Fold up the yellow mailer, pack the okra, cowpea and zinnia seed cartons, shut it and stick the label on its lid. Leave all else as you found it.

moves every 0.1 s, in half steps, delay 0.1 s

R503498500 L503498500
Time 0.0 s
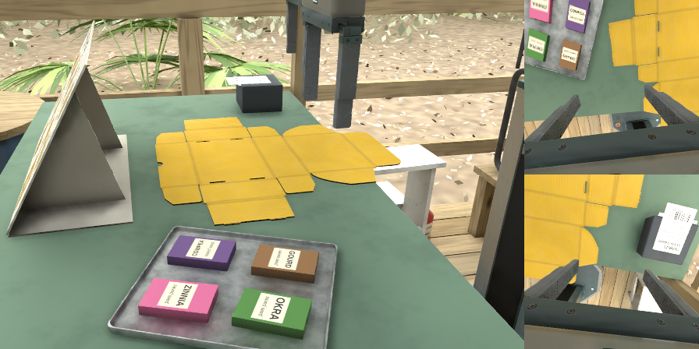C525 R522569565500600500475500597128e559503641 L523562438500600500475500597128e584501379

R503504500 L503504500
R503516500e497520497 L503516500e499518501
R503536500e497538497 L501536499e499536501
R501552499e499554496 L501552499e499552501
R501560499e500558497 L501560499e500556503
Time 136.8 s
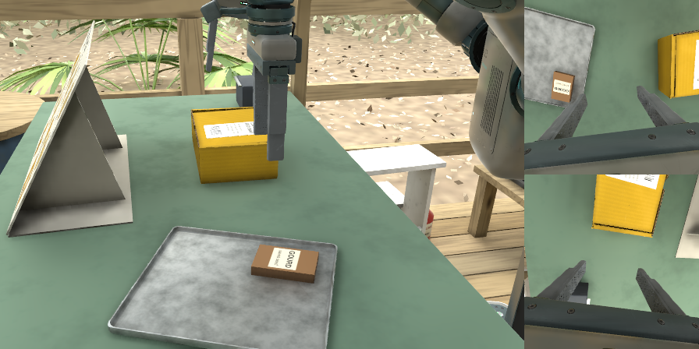C525 R481575550484599497403484481100e557501607 L502577439500600500481500598100e551501370

done
